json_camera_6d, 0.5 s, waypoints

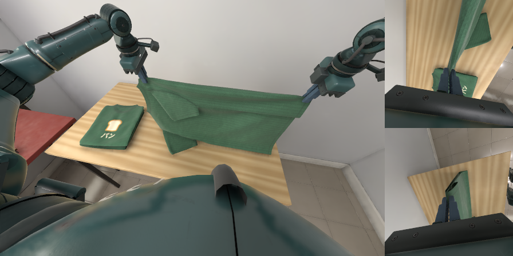R 409 -107 457, 5 43 90, -20 89 -41, 4. L -201 -207 543, 5 43 90, -18 89 -42, 4. Base. Head 12 50. Camera 627, 0 -64 -77
{"right": {"position": [0.409, -0.107, 0.457], "rotation": [0.979, 0.155, -0.129, -0.195, 0.890, -0.411], "gripper": 0.004}, "left": {"position": [-0.201, -0.207, 0.543], "rotation": [0.983, 0.139, -0.120, -0.178, 0.890, -0.419], "gripper": 0.004}, "base": [0.000, 0.000, 0.000], "head": [0.210, 0.872]}

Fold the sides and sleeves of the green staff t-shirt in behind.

{"right": {"position": [0.416, -0.110, 0.503], "rotation": [0.980, 0.152, -0.131, -0.195, 0.875, -0.443], "gripper": 0.000}, "left": {"position": [-0.196, -0.210, 0.589], "rotation": [0.983, 0.143, -0.116, -0.180, 0.875, -0.450], "gripper": 0.000}, "base": [0.000, 0.000, 0.000], "head": [0.208, 0.869]}
